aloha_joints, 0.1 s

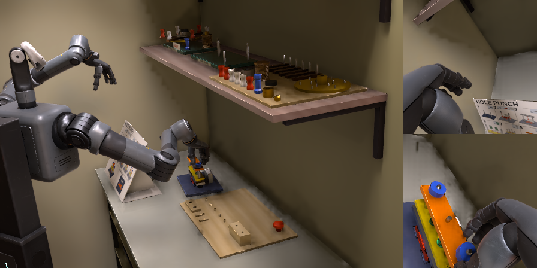R joints 24 55 -32 99 32 -65 50, 635 -325 956, -1 1 -100, 98 -19 -1, 37, tips 17 20 124, 26 74 125, 6 74 125, -13 40 67. L joints 82 58 -44 117 71 -102 69, 555 88 1313, 0 0 -100, -100 0 0, 96, tips 17 13 122, 29 -106 123, 6 -107 125, -18 -107 121. Torso joints 739. Base. Camera -1046 -1359 1779, 81 49 -33, 49 -87 -7
[1.425, 1.007, -0.770, 2.036, 1.231, -1.776, 1.209, 1.00, 0.017, 0.013, 0.122, 0.029, -0.106, 0.123, 0.006, -0.107, 0.125, -0.018, -0.107, 0.121, 0.426, 0.959, -0.561, 1.735, 0.565, -1.132, 0.870, 0.39, 0.017, 0.020, 0.124, 0.026, 0.074, 0.125, 0.006, 0.074, 0.125, -0.013, 0.040, 0.067, 0.739, 0.000, 0.000, 0.000]

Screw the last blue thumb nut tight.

[1.425, 1.007, -0.770, 2.036, 1.231, -1.776, 1.209, 1.00, 0.017, 0.013, 0.122, 0.029, -0.106, 0.123, 0.006, -0.107, 0.125, -0.018, -0.107, 0.121, 0.422, 1.044, -0.552, 1.737, 0.817, -0.976, 0.504, 0.38, 0.017, 0.020, 0.123, 0.026, 0.074, 0.125, 0.006, 0.074, 0.125, -0.013, 0.040, 0.066, 0.739, 0.000, 0.000, 0.000]
